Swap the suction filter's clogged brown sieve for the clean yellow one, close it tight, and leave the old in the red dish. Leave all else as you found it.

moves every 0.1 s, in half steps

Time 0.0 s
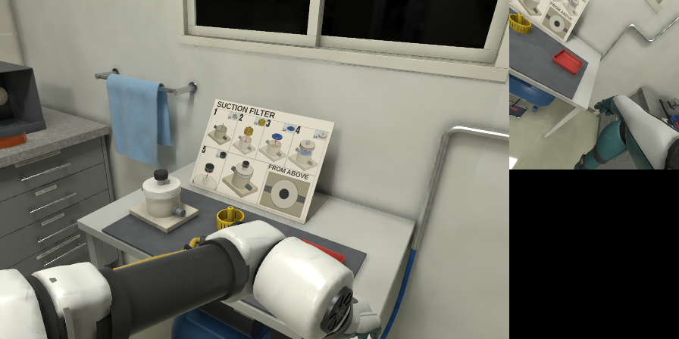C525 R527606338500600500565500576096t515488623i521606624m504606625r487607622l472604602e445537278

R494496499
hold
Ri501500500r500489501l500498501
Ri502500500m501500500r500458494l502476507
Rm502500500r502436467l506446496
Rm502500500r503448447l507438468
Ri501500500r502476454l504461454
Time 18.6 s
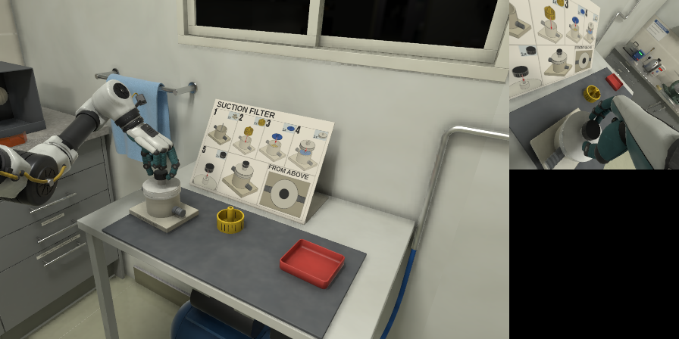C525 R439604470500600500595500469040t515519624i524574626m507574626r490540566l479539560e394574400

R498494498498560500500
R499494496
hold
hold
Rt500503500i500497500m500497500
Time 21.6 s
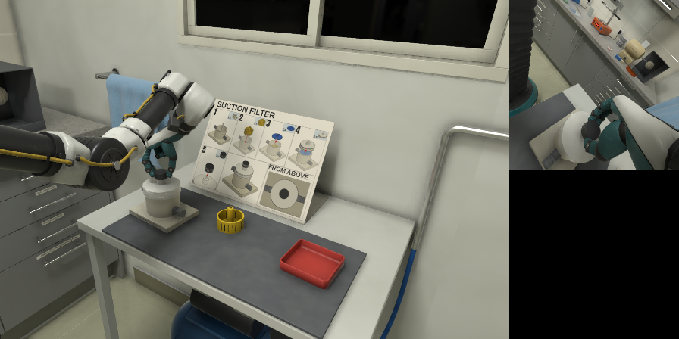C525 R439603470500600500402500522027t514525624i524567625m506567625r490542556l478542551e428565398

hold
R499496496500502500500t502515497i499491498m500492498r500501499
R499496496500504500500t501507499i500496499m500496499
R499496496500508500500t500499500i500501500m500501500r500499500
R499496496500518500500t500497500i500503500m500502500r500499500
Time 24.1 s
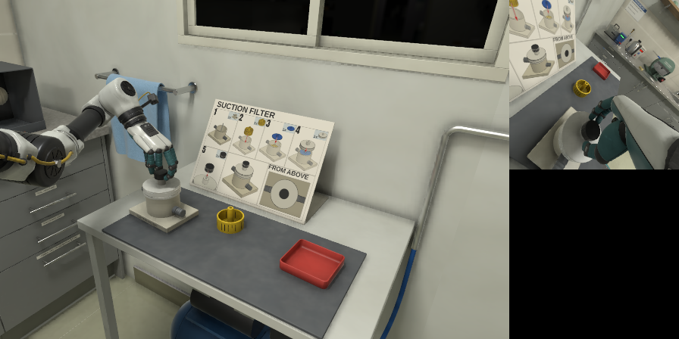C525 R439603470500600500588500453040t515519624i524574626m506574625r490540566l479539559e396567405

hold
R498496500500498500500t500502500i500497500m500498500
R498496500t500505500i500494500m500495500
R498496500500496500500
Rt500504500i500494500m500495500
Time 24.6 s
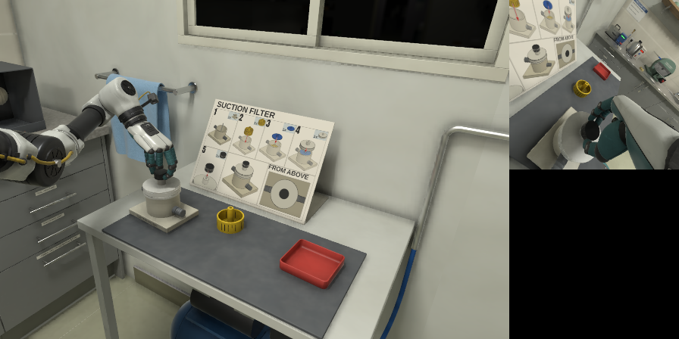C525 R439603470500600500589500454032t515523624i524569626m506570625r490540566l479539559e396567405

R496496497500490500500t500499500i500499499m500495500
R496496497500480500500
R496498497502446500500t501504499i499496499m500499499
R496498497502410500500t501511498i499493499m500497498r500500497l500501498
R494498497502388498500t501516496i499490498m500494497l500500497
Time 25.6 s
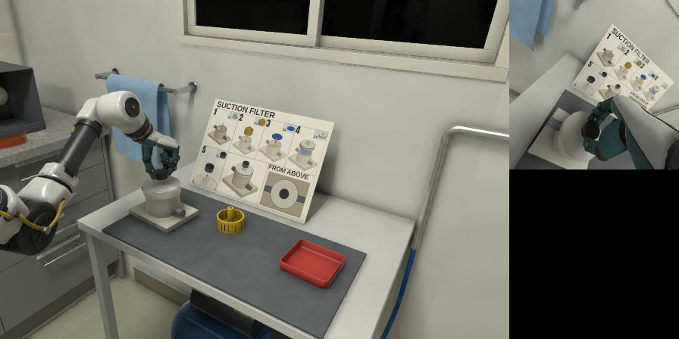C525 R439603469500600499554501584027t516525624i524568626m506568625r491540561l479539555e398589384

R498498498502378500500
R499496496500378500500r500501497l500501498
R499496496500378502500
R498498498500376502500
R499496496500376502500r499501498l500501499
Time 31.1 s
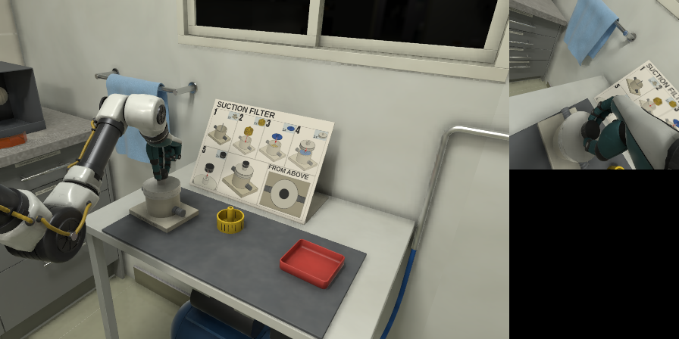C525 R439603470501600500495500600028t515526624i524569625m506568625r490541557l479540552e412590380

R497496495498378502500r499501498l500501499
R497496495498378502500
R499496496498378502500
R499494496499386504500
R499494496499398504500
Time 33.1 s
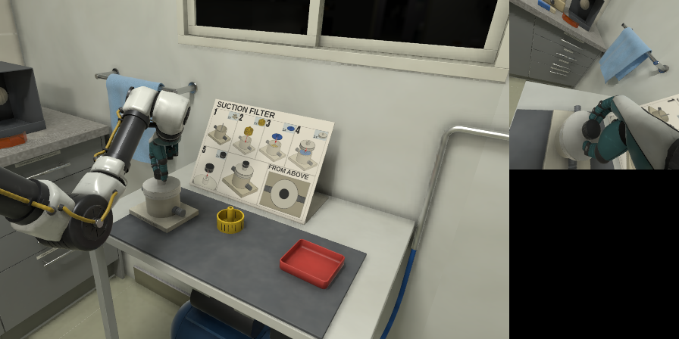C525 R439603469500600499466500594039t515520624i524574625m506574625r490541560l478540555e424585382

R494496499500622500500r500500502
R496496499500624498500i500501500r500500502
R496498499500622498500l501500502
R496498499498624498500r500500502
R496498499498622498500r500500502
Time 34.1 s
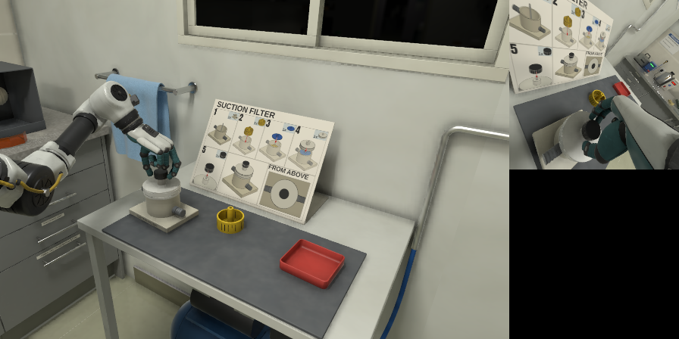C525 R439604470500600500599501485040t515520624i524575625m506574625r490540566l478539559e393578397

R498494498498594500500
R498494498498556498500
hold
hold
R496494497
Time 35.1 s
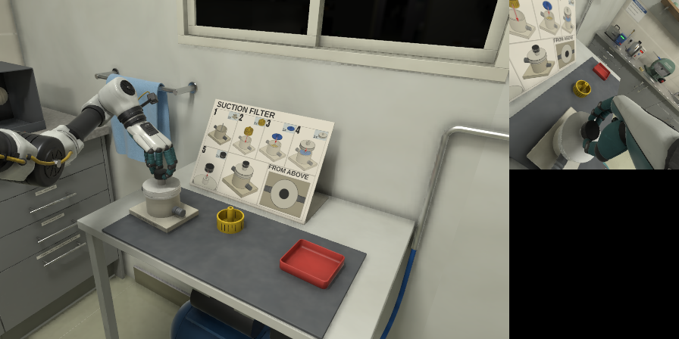C525 R439603470500600500589500454030t515523624i524569625m506568626r490540566l478539559e396567405

R496496497502492500500i500495500m500495500
R496498497500484500500t500505499i499498500m500498499
R496498499500454500500t501514497i499497499m500496498r500500497l501500498
R496498499500416500500t501520495i499494498m500494497
R496498497500390500500t501518496i499493498m500493497r500500497l501501497
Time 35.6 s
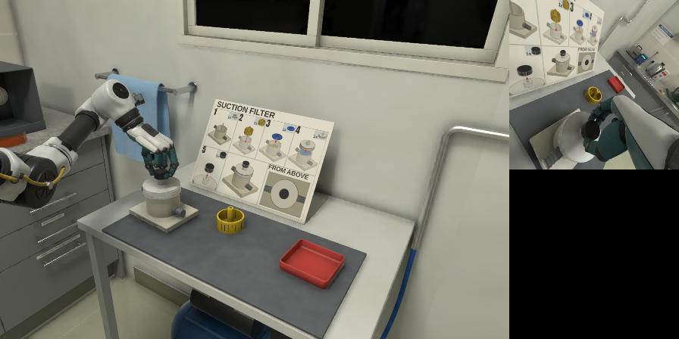C525 R439603470499600500599501483027t515525624i524568625m506567625r490540564l479539558e394575399

R496496497500382500500i499491498m500491497r500500497
R498496498500378500500r500500497l501500498
R498496498500378500500t501515496r500500497l500500498
R498496498502378500500r500500497l500500498
R496496497502378500500
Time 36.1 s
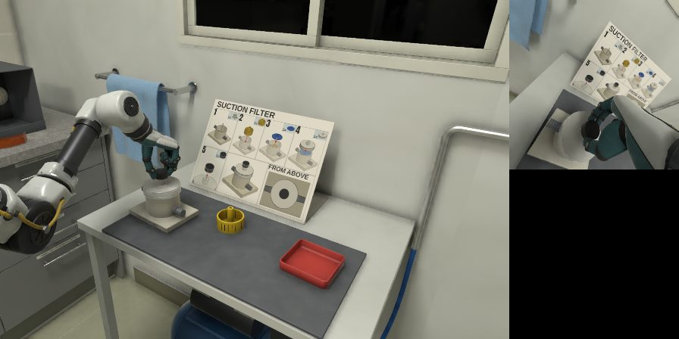C525 R439603469500600500558500582027t515526624i524568626m506567625r490540560l479540554e398589384

R496496497500378500500r500501497l500501498
R496498497500378500500
R496498497500378500500
R497496495500378502500r500501498l500501498
R497498495498376502500
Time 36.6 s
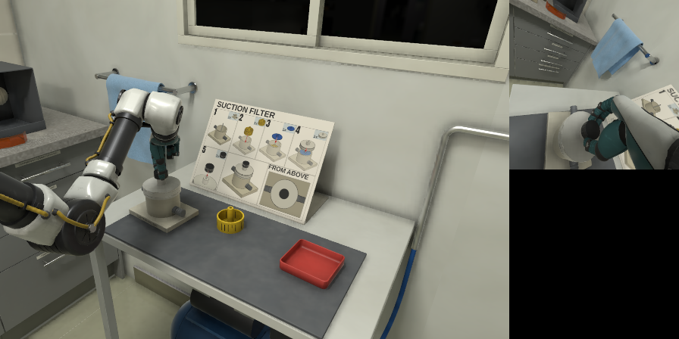C525 R439603470501600500468500595027t515526624i524568626m506567625r490541557l478541552e421587381

R499498496498378502500
R499496496498386502500r499502499
R499496496500396502500
R499496496500412502500
R499496496500444500500
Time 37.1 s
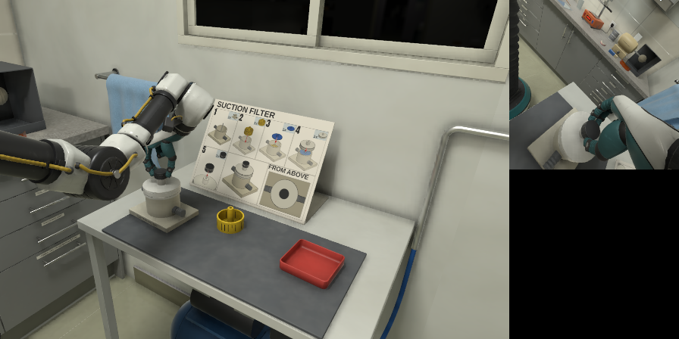C525 R439603470500600501405500532027t515526624i524568625m506567625r490543556l478542551e428569396

hold
hold
hold
R499496496498502500500t501511497i499494498m500494498
R499498496498504500500t500503499i500498499m500498499
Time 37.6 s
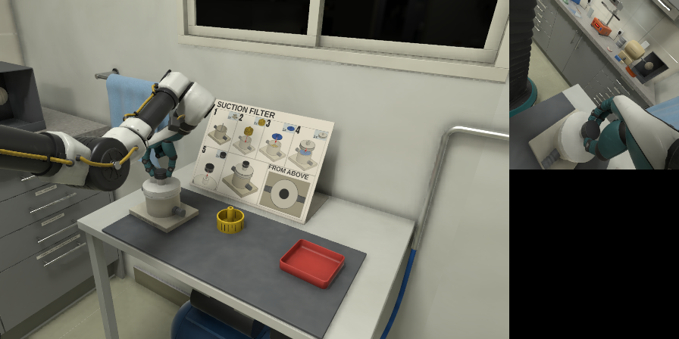C525 R439603470499600500402499522027t515525624i524568625m506567625r490543556l478542551e428565398

R497496495498508500500t500499500i500501500m500501500
R499496494500518498500t500497500i500504500m500503500
R499498496500548498500t501495500i500506500m500506500
R499498496500580498500t501494500m500507500r500499502l500499501
R497498495500604500500t501497500r500498506l501498505
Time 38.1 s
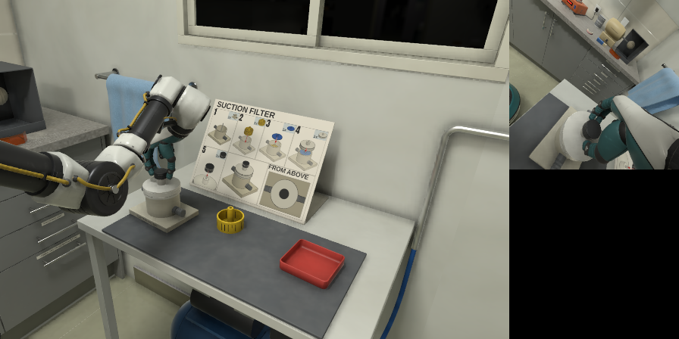C525 R440603469501600499418501557040t515519624i524574625m506574625r490543557l478541551e429574391

R496496497500616500500m500502500r500498504l500498504
R494496499502620500500r500498507l501499506
R494496501502622500500
R494496501500622500500m500499500r500499505l501500504
R496496499500624498500
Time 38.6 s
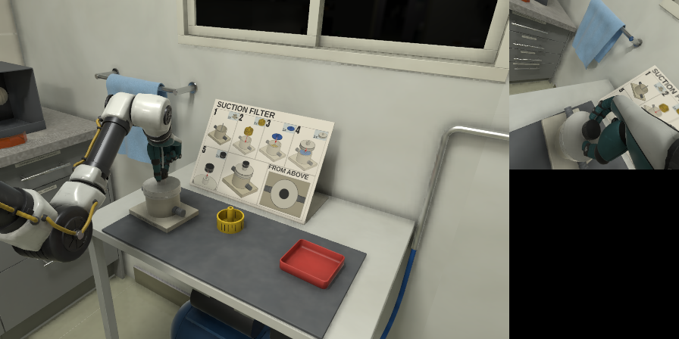C525 R439603469499600500506500600040t515519624i524575625m506575625r490540565l479539559e415590380

R496496499500624498500
R496496499498624498500
R496496499498622498500
R496496499498622498500
R496498499498622498500
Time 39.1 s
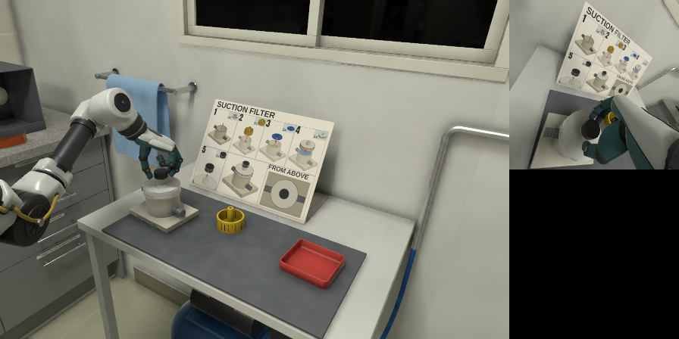C525 R439603469499600501590501544040t515519624i524575625m506574625r490540566l479539559e394587387

R498496502498622498500
R498496502496620497500
R496494501498614500500
R496494497498594500500
R499492496498554498500
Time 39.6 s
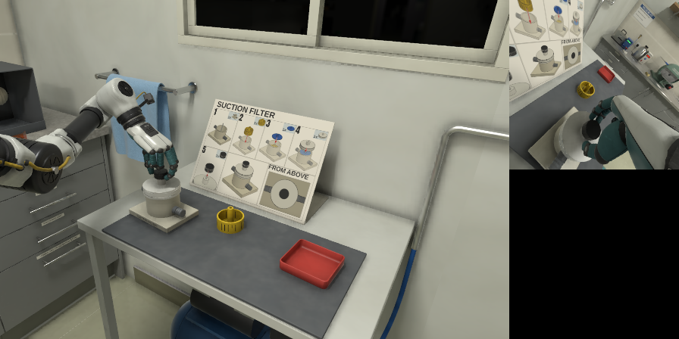C525 R439603470499600500592501461040t515519624i524575625m506574625r490540566l479539559e395570403

R499494496
hold
hold
Rt500503500i500497500m501496500
R498496500t500504500i500495500m501495500
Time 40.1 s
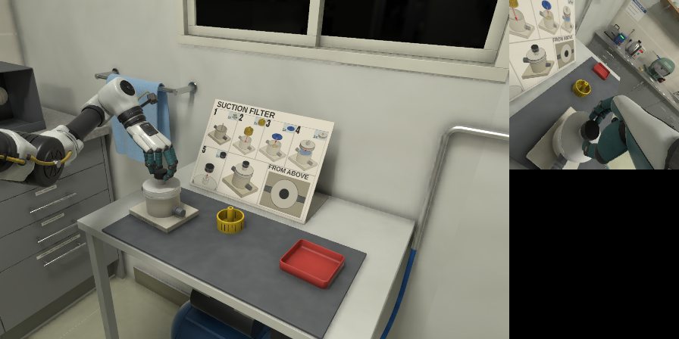C525 R439603469500600500589500453037t515520624i524573625m506573625r490540566l479539559e396567405

R498496500500498500500t500504500m500495500
R498496500502496500500t500503500i500495500m500495500
R498496498502490500500t500503500i500496500m500495500
R496496497500480500500t500499500i500495500m500497500
R496498497500446500500t500503500i500499500m500498499
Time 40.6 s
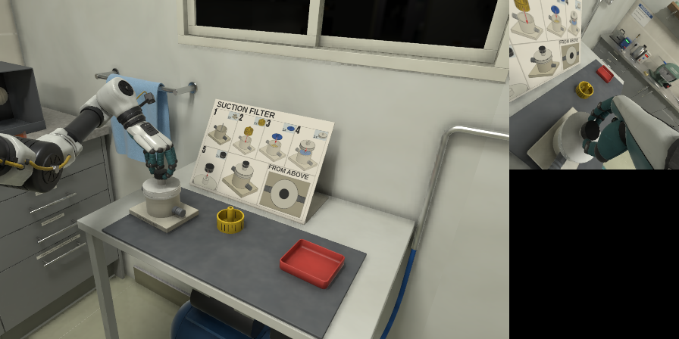C525 R439603470500600500592500460030t516522624i524568626m507567626r490540566l479539559e395569403

R496498497500410500500t500510498i499497499m500496498r500501498l500500498
R496498497500388500500t501517496i499494498m500493497r500500497
R496496497500380500500t500517496i499492498m500492497l501500497
R498496498500378498500t500516496i499490498m500491497r500500497
R498496498502378498500r500500497l501501498
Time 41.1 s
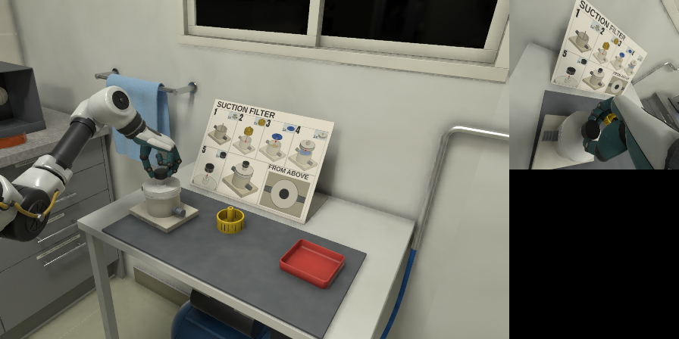C525 R439603469500600499583501555028t516525624i524568625m507567625r490540562l479540556e393586388

R498496498502378500500l500500498
R496496497500378500500r500500497l500500498
R496496497500376500500
R496496497500376500500r500501497l500501498
R497496495500378502500
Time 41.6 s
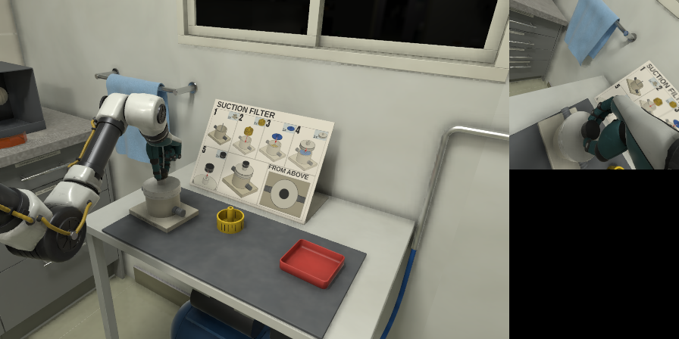C525 R439603470501600500495500600028t515525624i524568626m507567625r490540559l478540553e412590380

R497498495500378502500
R497498495500378502500r500501498l500501498
R499496496500380502500
R499496496498388502500
R499496496498396502500r500502499
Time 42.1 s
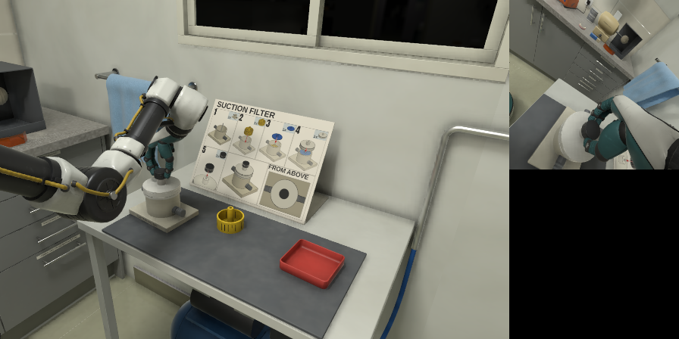C525 R439603470501600500413500550027t515525624i524568626m507567625r490541556l478542551e428576390

R499496496500416502500
R497496495500452500500
R497496495500482500500t501514497i499492498
Rt501512498i499494498m499493498
Rt502514497i499493498m499492498
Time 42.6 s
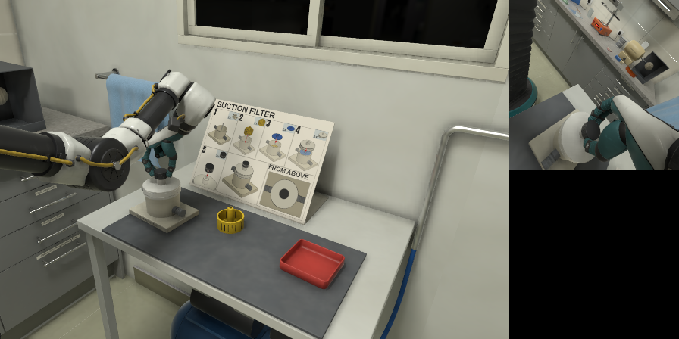C525 R439603470500600500402499522028t514524624i524568625m506567626r490543556l478542551e428565398

Rt502513497i499494498m500493498
Rt501505499i500497500m501497499
R499498496500504500500t500499500i500501500m501501500
R499498496500508500500t500497500i500503500m500503500
R499498496498514500500t500495500i500505500m500505500
R499496496498542498500t500495500i500506500m500507499r500498504l501498502
R498496498500574498500t501497500i500504500r500499504l501497503
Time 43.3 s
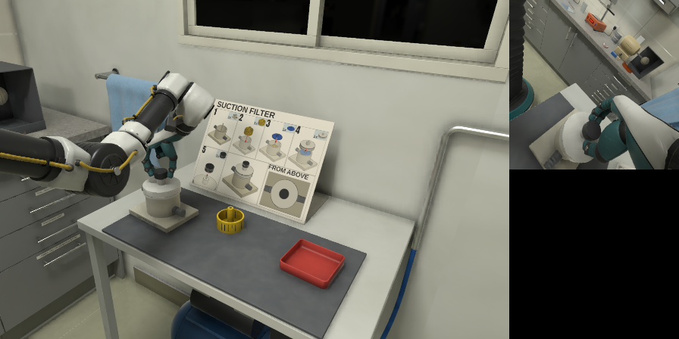C525 R440603469500600500406500534038t514520624i524573626m506572626r490543556l478541551e429569396

R496498497500600500500t501500500m500502500r500498507l501498505
R496496497502610500500
R494496497502614500500r500500504l500500503
R494496499500616500500r500500502
R494496499500618500500r500500502l500500502
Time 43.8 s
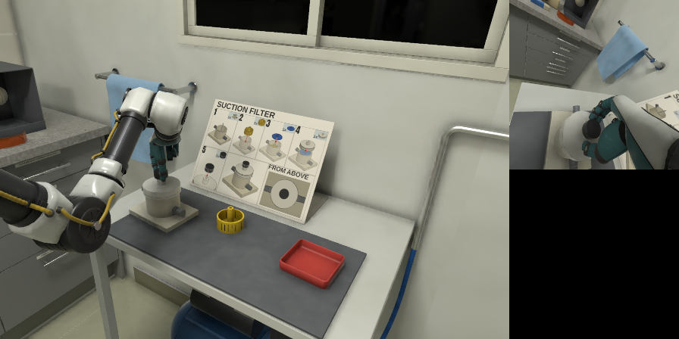C525 R439603469500600500470500595040t515519624i524574625m506575626r490541564l479539557e421587381

R496496499500618498500
R496498499500620498500r500500502l500500502
R496498499498618498500r500499501
R496498499498618498500
R496496501498618498500
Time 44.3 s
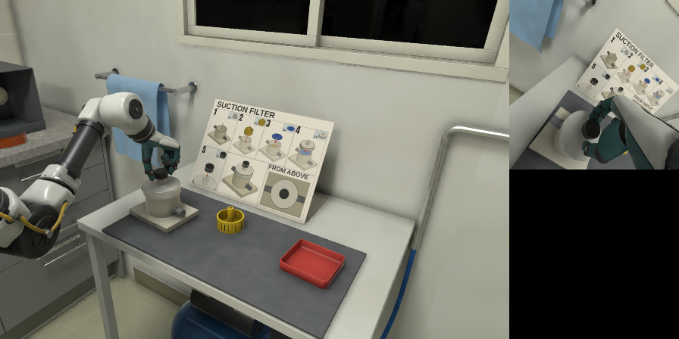C525 R439603469499600500565501576040t515520624i524574625m506575626r490540566l478539559e398590383

R496496501498618498500
R496496501498618498500
R496496499498618498500
R496496499498618500500
R498494500498594500500
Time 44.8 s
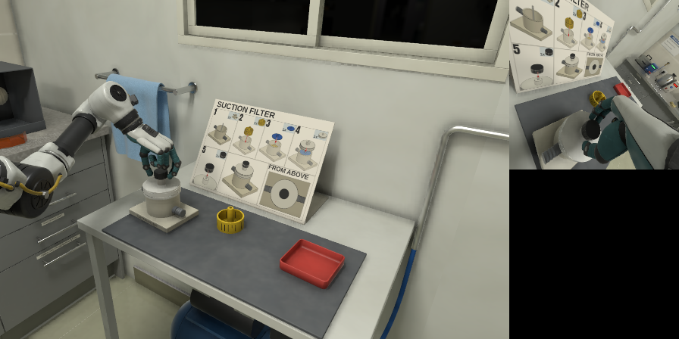C525 R439603469500600501600500497040t515520624i524574625m506575626r490540566l478539559e393576398

R498492498498552498500
hold
R497496495500502500500
hold
Rt500505500i500495500m500494500
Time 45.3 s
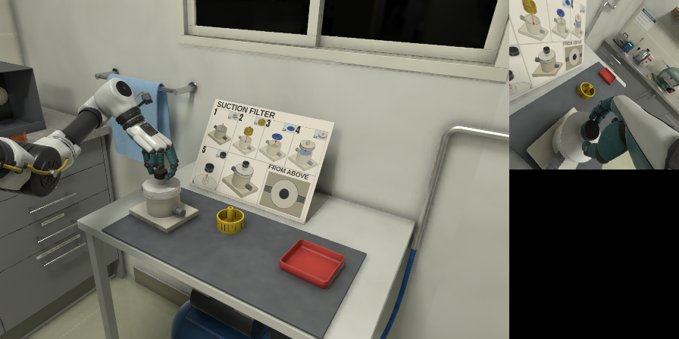C525 R439603469500600500593500464040t515520624i524574625m506575626r490540566l478539559e395571402

R498496500500498500500
Ri500495500m500494500
R498496500500496500500t500499500i500495500m500494500
R498496500500496500500i500494500m500494500
R496496497500492500500t500503499i500498499m500498499
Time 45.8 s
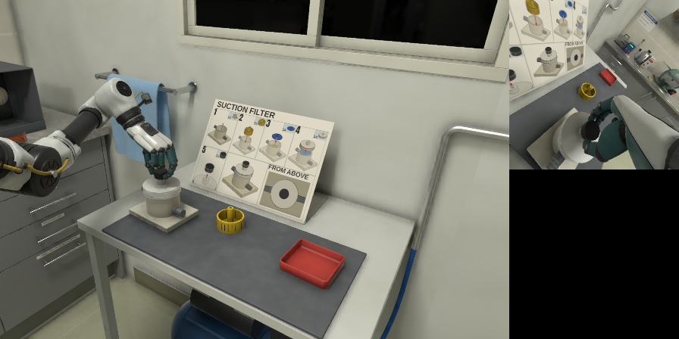C525 R439603469500600500594500466031t515522624i524568626m506567626r490540566l478539559e395571402

R496496497500480500500t501511498i499497499m500497498r500501498l501500499
R494498499500446500500t501518496i499495498m500495497r500500497l501500497
R496498499500410500500t501518496i499493498m499493497
R496496497502388500500t501517496i499491498m499491497r500500497
R499496496502380500500r500500497l501501497
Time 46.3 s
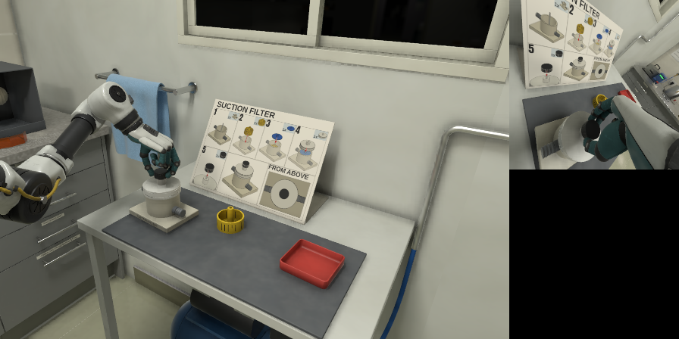C525 R439603469499600500598501519028t515525624i524569625m506568625r491540563l479539557e393582393

R499496496500378500500
R498496498500378498500r500500497
R498498498500378498500t500515496r500500497l500500498
R496498497500378500500
R496496497500376502500
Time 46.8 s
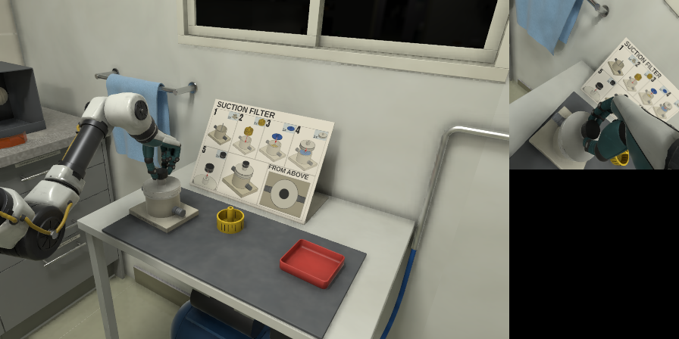C525 R439603469501600500534500594028t516525624i524569625m505567625r491540559l479540553e405591381

R496498497500376502500t500515496r499501498l500501499
R498498498500378502500
R499498496500378502500
R499498496498378502500t500516496r500501499l500501499
R499496496498384502500
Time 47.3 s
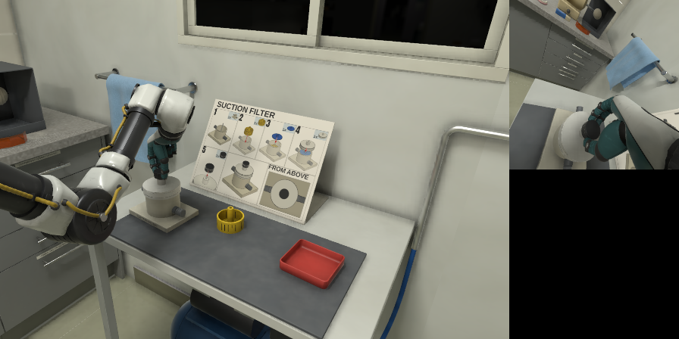C525 R439603470501600500436501577028t515525624i524568625m505567625r490541557l479541552e426581385

R497496495499420504500
R497496495500462502500r500502499
hold
hold
hold
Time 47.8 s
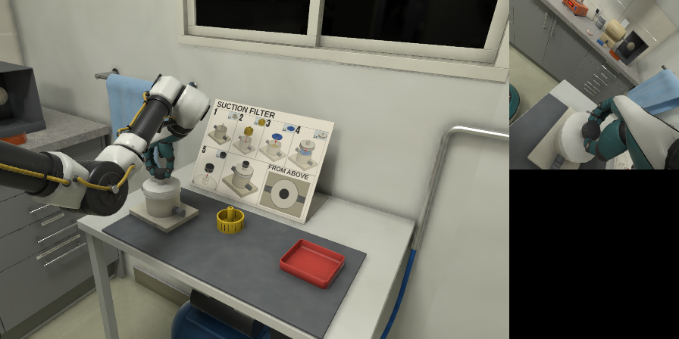C525 R439603470500600500413500549027t514525624i524568625m505567625r490543556l478542551e429574391

R499496496500502500500t501509498i499496499m500495498
R499498496500504500500t500501500i500499500m500499500
R499498496498508500500t500498500i500502500m500502500
R499496496498518500500t500496500i500504500m500504500
R498498498498552500500t501495500i500506500m500506500r500499502l500499501
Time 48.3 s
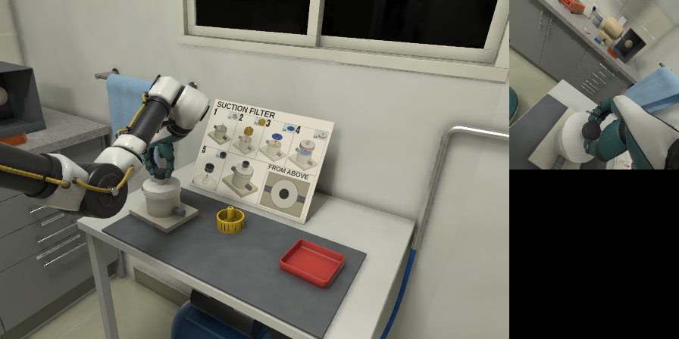C525 R439603469500600500416500554032t513523624i524570625m505570626r490543556l478542551e429575390

R498498498500586500500m501506499r500498504l500499503
R496498497500606500500t501498500m501503499r500499503l500499503
R494496497502610500500r500499506l501499505
R494496499502610498500t501500500m500499500r500499505l500499503
R496496501500610498500r500500504l500500503
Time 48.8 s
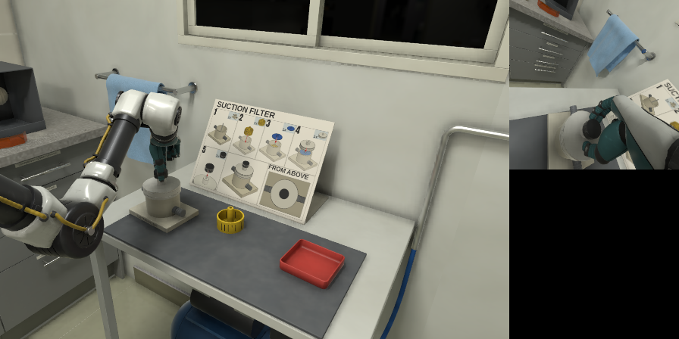C525 R439603469499600500483500599040t514519624i524575626m506575625r490541562l479540556e418589380

R498496502500612498500r500500502l500500502
R498496500498610498500r500500502
R496496497498610498500
R496496499498610498500l500500501
R496496501498612498500r500500501
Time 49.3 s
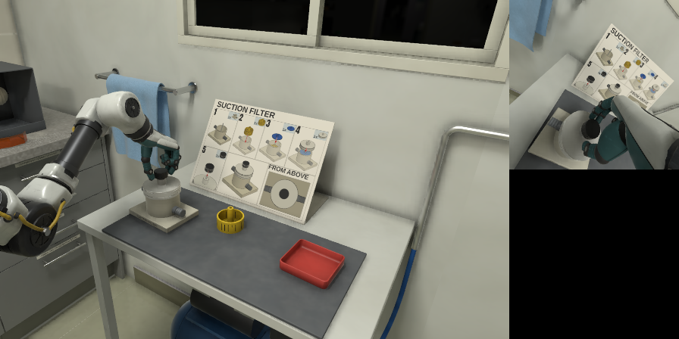C525 R439603469499600500570501571040t515519624i524575626m506574625r490541565l478540558e397589384

R496496501498612498500
R496496501498610498500
R496496499498604498500l501499501
R498494498498570498500
hold
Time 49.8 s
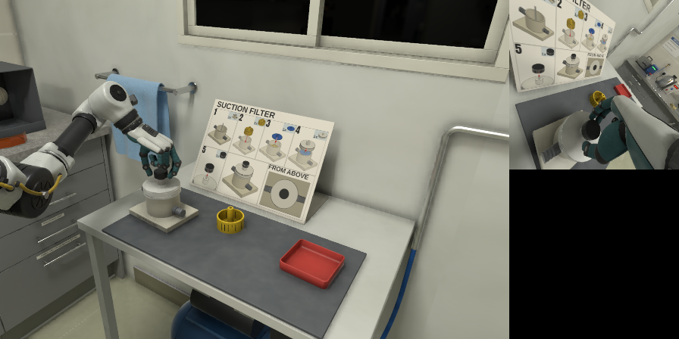C525 R439603469500600500600500494040t515519624i524575626m506574625r490541566l479539560e393578396

R498494498500506500500
hold
hold
Rt500505500i500494500m500496500
R496498499500498500500
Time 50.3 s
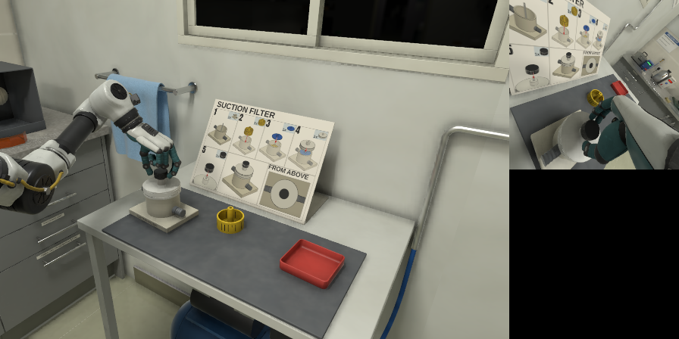C525 R439603469500600500600500492039t515520624i524574626m506574625r490541566l479539560e393577397

R498496500500496500500i500494500m500496500
R496496497500496500500t500504500i500494499m500496500
R496496497500492500500i500499499m500496500
R496496497500480500500t500499500m500496500
R496498497500448500500t500502500i500497500m500499500
